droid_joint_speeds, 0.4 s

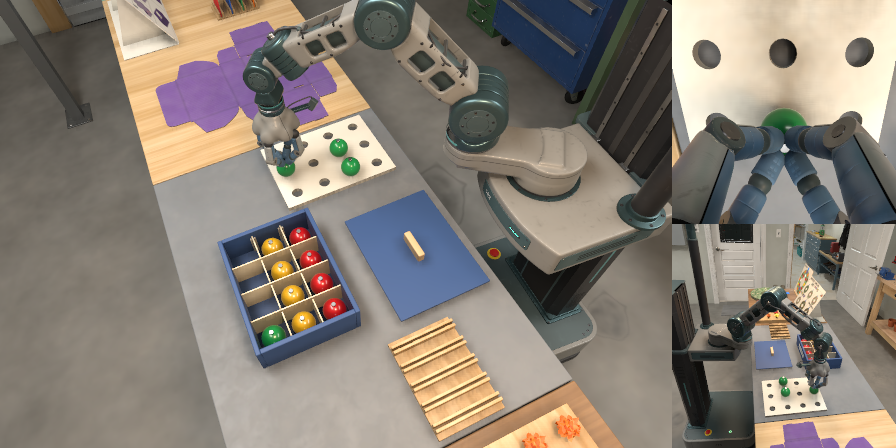R joints 35 -4 38 89 0 53 -80, 573 -322 71, 0 0 -100, 66 75 0, 8, tips 0 -13 157, 14 0 157, 0 14 156, -13 0 156. Torso joints 580. Base. Camera 662 509 931, -14 -56 -82, -94 33 -7

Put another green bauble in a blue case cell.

[0.00, 0.00, -0.07, 0.00, 0.00, 0.07, 0.00, 0.97, 0.000, 0.000, 0.000, 0.000, 0.000, 0.000, 0.000, 0.000, 0.000, 0.000, 0.000, 0.000, 0.000, 0.000, 0.000, 0.000]
